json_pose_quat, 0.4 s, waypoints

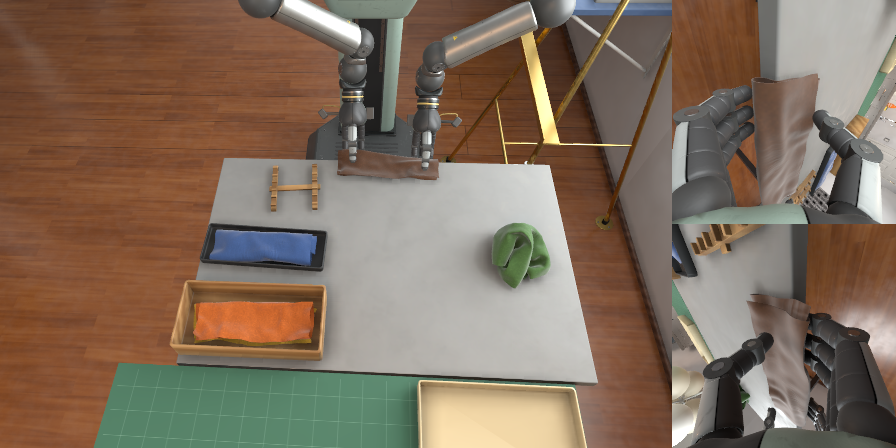R 528 -34 799, 66 3 -75, -75 -1 -66, 23, tips 0 -21 145, 23 19 147, 0 20 146, -23 20 146. L 537 164 784, 72 -2 -70, 70 -1 72, 65, tips 0 42 145, 23 -41 147, 0 -41 147, -23 -41 147. Base. Camera 1445 10 1870, -54 -6 -84, -6 100 -4
{"right": {"position": [0.528, -0.034, 0.799], "rotation": [0.258, -0.667, 0.655, -0.243], "gripper": 0.023, "thumb": [0.000, -0.021, 0.145], "index": [0.023, 0.019, 0.147], "middle": [0.000, 0.020, 0.146], "ring": [-0.023, 0.020, 0.146]}, "left": {"position": [0.537, 0.164, 0.784], "rotation": [0.280, 0.657, 0.646, 0.270], "gripper": 0.065, "thumb": [0.000, 0.042, 0.145], "index": [0.023, -0.041, 0.147], "middle": [0.000, -0.041, 0.147], "ring": [-0.023, -0.041, 0.147]}, "base": [0.000, 0.000, 0.000]}

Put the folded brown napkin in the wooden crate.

{"right": {"rotation": [0.262, -0.666, 0.654, -0.246], "thumb": [0.000, -0.022, 0.145]}, "left": {"position": [0.536, 0.165, 0.792], "gripper": 0.053, "thumb": [0.000, 0.035, 0.145], "index": [0.023, -0.036, 0.147], "middle": [0.000, -0.036, 0.147], "ring": [-0.023, -0.036, 0.147]}, "base": [-0.001, 0.001, -0.001]}
